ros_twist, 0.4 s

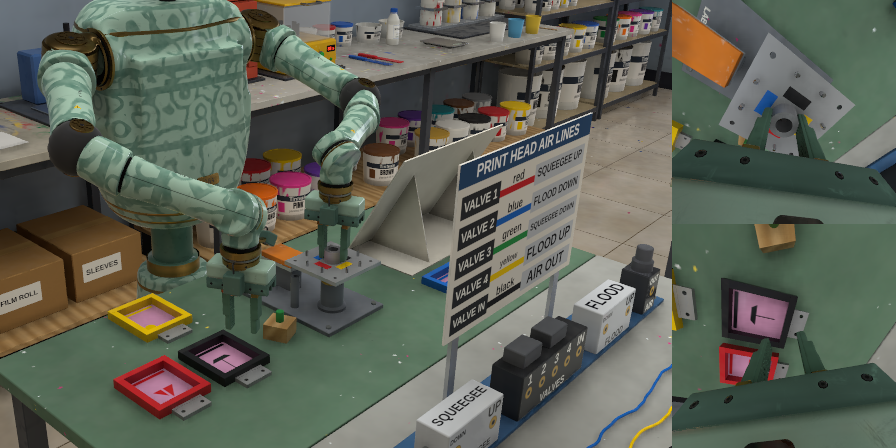R 523 -234 101, 1 1 -100, 89 46 1, 36. L 480 45 132, 0 0 -100, 92 40 0, 33. Base. Camera 1481 -1060 830, -62 68 -39, 73 68 3

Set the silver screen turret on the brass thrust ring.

right_twist: {linear: {x: 0.000, y: 0.000, z: 0.000}, angular: {x: 0.00, y: 0.00, z: 0.00}}
right_gripper: {position: 0.036}
left_twist: {linear: {x: -0.001, y: 0.000, z: -0.028}, angular: {x: 0.00, y: 0.00, z: 0.00}}
left_gripper: {position: 0.023}
cmd_vel: {linear: {x: 0.000, y: 0.000}, angular: {z: 0.000}}
